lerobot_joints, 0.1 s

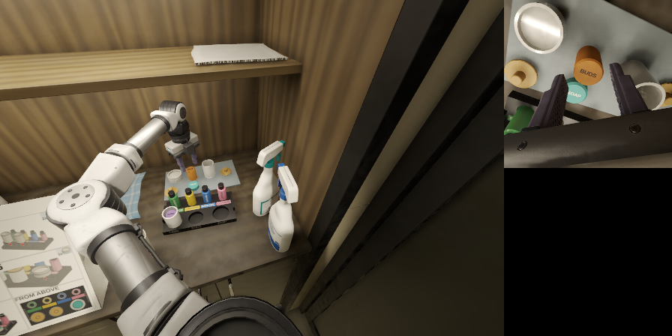R joints -49 95 88 71 86 94 114, 847 149 163, 0 0 -100, 69 -72 0, 48. Torso joints 649. Base. Camera 253 -13 648, 74 -12 -67, -16 -99 0
{"j1.pos": -49.4, "j2.pos": 94.8, "j3.pos": 87.7, "j4.pos": 71.1, "j5.pos": 86.5, "j6.pos": 93.7, "j7.pos": 114.4, "grip.pos": 43, "t1.pos": 649.3, "forward.pos": 0.0, "left.pos": 0.0, "turn_left.pos": 0.0}

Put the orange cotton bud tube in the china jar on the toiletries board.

{"j1.pos": -49.5, "j2.pos": 94.6, "j3.pos": 87.8, "j4.pos": 71.3, "j5.pos": 86.7, "j6.pos": 93.4, "j7.pos": 114.3, "grip.pos": 43, "t1.pos": 649.2, "forward.pos": 0.0, "left.pos": 0.0, "turn_left.pos": 0.0}
